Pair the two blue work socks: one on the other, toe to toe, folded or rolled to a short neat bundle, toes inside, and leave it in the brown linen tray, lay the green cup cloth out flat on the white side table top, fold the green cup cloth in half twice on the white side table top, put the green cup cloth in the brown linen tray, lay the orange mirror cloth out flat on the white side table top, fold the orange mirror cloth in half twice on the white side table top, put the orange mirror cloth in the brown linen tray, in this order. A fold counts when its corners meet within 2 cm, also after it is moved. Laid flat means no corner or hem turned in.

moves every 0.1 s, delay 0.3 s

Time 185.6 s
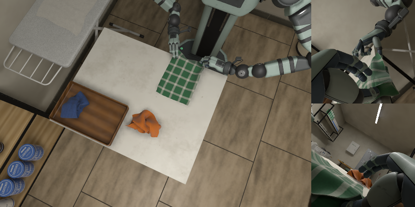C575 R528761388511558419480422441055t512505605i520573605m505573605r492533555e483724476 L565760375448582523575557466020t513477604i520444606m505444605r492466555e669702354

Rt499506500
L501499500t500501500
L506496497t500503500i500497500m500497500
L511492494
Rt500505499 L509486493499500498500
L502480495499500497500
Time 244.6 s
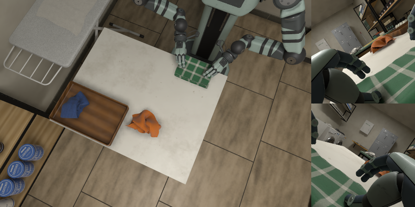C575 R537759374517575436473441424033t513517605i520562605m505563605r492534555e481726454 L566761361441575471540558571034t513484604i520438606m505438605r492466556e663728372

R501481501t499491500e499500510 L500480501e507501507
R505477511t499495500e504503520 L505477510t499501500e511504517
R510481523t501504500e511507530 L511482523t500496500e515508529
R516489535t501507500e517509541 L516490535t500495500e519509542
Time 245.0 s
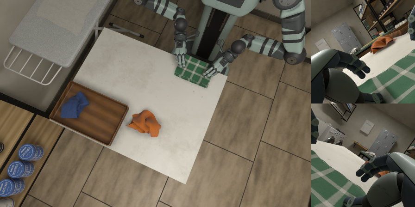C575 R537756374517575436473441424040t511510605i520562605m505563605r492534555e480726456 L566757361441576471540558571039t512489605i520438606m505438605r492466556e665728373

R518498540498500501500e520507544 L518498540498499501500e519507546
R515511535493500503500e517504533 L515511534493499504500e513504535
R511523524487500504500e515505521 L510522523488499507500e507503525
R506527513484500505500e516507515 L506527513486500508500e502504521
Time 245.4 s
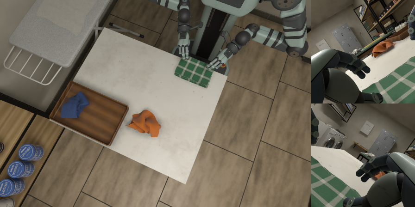C575 R543751387517575436474441424036t512514605i520562605m505563605r492534555e487729471 L572752374441575471540559570035t512485605i520438606m505438605r492466556e672731388

R503524507486500504500e515508509 L503524507487500508500e498506516
R502515503491500503500 L502515504492501505500e496505509
R501506501 L501506502
L500501500
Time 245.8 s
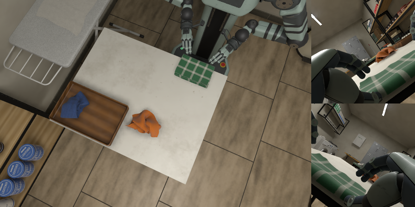C575 R545761394512562422478425437035t512515605i520562605m505563605r492534555e493732478 L575762380434562458533574558035t512485605i520438606m505438605r492466556e673733397

hold
hold
hold
hold
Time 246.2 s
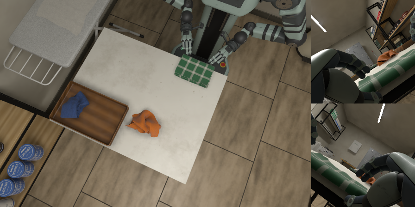C575 R546762394512559420479423440035t512515605i520562605m505563605r492534555e494732478 L575763381433560457532576556035t512485605i520438606m505438605r492466556e673734398

L499499499
R499500499
hold
R500500500
hold
R500501499499500500500t500498500i500503500m500503500 L500502499498500501500t500502500i500497500m500497500
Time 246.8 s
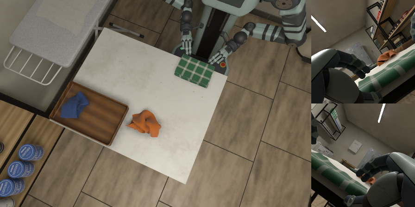C575 R545762393512560420479423439035t512515605i520562605m505563605r492534555e494732478 L575763380433560457532576556035t512485605i520438606m505438605r492466556e673734398

R498505495496500501500t500495500i500506500m500506500 L499505495496500502500t500505500i500494500m500494500
R496507491495500502500 L496507491495500503500
R494506488496500502500 L494505487496500502500
R493503486 L494503486
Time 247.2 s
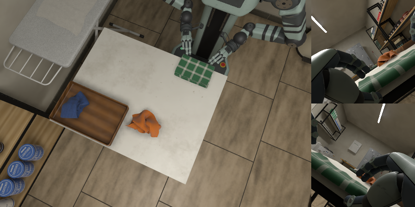C575 R545763393511558419479422441039t512513605i520565605m505566605r492534555e494733477 L574764379432558455531578554039t512486605i520435606m505435605r492466556e672734398

R493501485499500500500 L493501485
R494497486 L494498486
R496494490 L496494489
R498490493 L498490494
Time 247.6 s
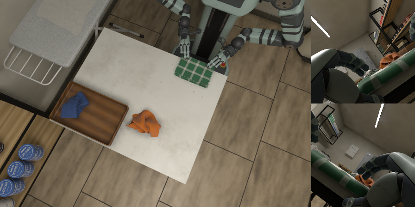C575 R542765387510555417481419445045t512511605i520568605m505569605r492534555e494734473 L572765374431555453529580552045t512489605i520432606m505432605r492466556e669736395

R499488497 L499488498
R499487499 L500487499
R499488499 L500488498t500499499
R500491499 L499491498
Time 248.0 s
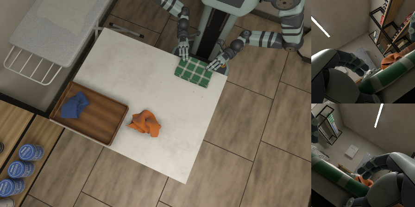C575 R541761383510555417480419444045t512510605i520568605m505569605r492534555e492733472 L570762370431555454530580552046t512491605i520432606m505432605r492466556e669735392

R500495499 L499495499t500499499
L500498500
hold
hold
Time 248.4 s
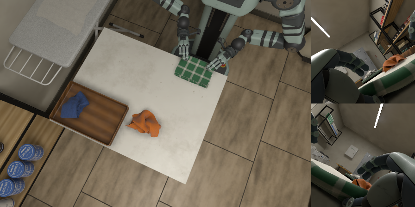C575 R541757383510555417480419444045t512510605i520568605m505569605r492534555e491732471 L570758369431555453530580552046t513490604i520432606m505432605r492466556e670734391

hold
Lt500500501
hold
R500500501t500504500i500498500m500498500 Lt500497501i500502500m500502500
R501501502t500507500i500495500m500495500 L501501502t500495500i500505500m500505500
R501503503 L501502502m500505500
Rt500505500i500495500m500495500e502500504 L501503502t500495500i500505500m500505500
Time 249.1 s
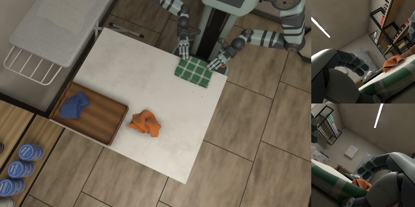C575 R541757383510555417480419445045t512510605i520568605m505569605r492534555e491732471 L570758370431555453530580552046t512490605i520432606m505432605r492466556e670734391

R501502502t500505500i500495500m500495500 L501502502t500496500i500506500m500505500
R501502502t500505500i500495500m500495500 L501502503t500496500i500506500m500505500
R501502502t500505500i500495500m500495500 Lt500495500i500506500m500505500
R501502502t500506500i500494500m500495500 L501502502t500495500i500506500m500505500e501501505
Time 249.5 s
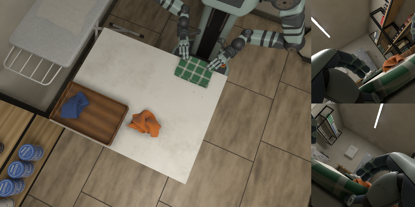C575 R541758383510555417480419445033t512517605i520562605m505563605r492534555e491732472 L570759370431555453530580552035t513485605i520438606m505438605r492466556e670734391

R501502502t500506499i500494500m500495500 L501502502t500495500i500506500m500505500
R501502502t500506499i500494500m500495500 L501502502t500494500i500506500m500505500
R501501502t500505500i500494500m500495500 L501501502t500495500i500506500m500506500
R501502502i500494500m500495500 L501502502t500494500i500506500m500506500
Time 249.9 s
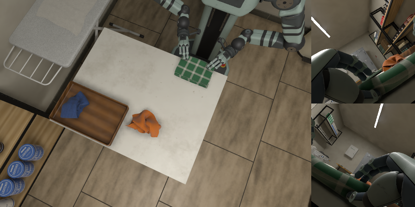C575 R541759384510555417480419445020t512524605i520556606m505556605r492534555e492733473 L571760371431555454530580552022t513479605i520445606m505444605r492466556e670734393

R501502502t500504500i500494500m500495500 L501502501t500494500i500507500m500506500
Rt500505500i500494500m500495500 L501501501t500494500i500507500m500506500
Rt500505500i500494500m500495500 L501500501t500494500i500507499m500506500
R500500501t500506500i500493499m500495500 Lt500493500i500507498m500506500
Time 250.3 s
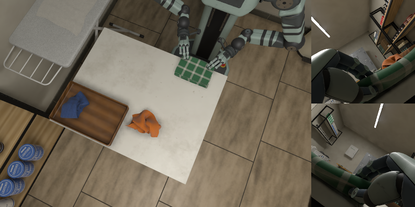C575 R541760385510555417480419445008t513529605i520548606m505550605r492534555e492733473 L571761371431555453530580552009t513473605i520452606m505451606r492466556e670734393

Rt500504499i499492497m500494499 Lt500497499m500507499
Rt500504498i499496498m500493499 Lt500491498i498506498m499504498
Rt501505498m500493499 Lt501483495i496509497m499508496r500500498
Rt502509498i499496499m499499499 Lt502477492i496511495m499510494
